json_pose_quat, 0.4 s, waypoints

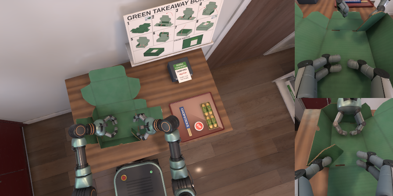R 495 -96 60, 12 70 -71, 99 -5 13, 58, tips 0 -38 136, 12 37 137, -12 37 137. L 532 16 12, 2 -74 -67, -100 0 -3, 12, tips 0 16 130, 12 -15 130, -12 -12 128. Base. Camera 418 -143 1147, 21 -4 -98, -20 -98 0
{"right": {"position": [0.495, -0.096, 0.060], "rotation": [0.219, -0.651, -0.655, -0.315], "gripper": 0.058, "thumb": [0.000, -0.038, 0.136], "index": [0.012, 0.037, 0.137], "middle": [-0.012, 0.037, 0.137]}, "left": {"position": [0.532, 0.016, 0.012], "rotation": [0.278, 0.640, -0.652, 0.297], "gripper": 0.012, "thumb": [0.000, 0.016, 0.130], "index": [0.012, -0.015, 0.130], "middle": [-0.012, -0.012, 0.128]}, "base": [0.000, 0.000, 0.000]}

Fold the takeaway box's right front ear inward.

{"right": {"position": [0.483, -0.066, 0.046], "rotation": [0.220, -0.652, -0.654, -0.314], "middle": [-0.012, 0.038, 0.137]}, "left": {"position": [0.527, 0.018, -0.005], "rotation": [0.289, 0.646, -0.647, 0.286], "gripper": 0.019, "thumb": [0.000, 0.017, 0.130], "middle": [-0.012, -0.027, 0.139]}}
